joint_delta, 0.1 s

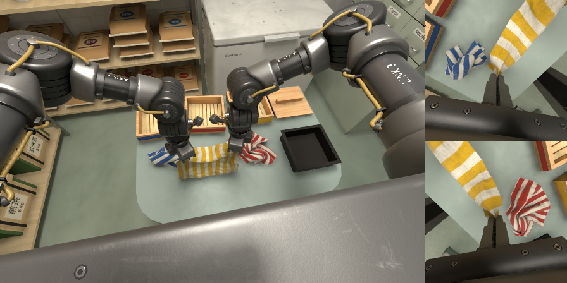R joints 85 19 -118 110 -63 -15 111, 424 -152 172, 0 -1 -100, 92 -39 1, 3. L joints 85 1 -118 99 -63 -9 120, 425 35 173, 0 0 -100, -92 -39 0, 3. Torso joints 929. Camera 115 -12 807, 48 -9 -87, -18 -98 0

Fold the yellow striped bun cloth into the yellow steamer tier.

R487497487518508476517497 L485496493515502479517497 T501
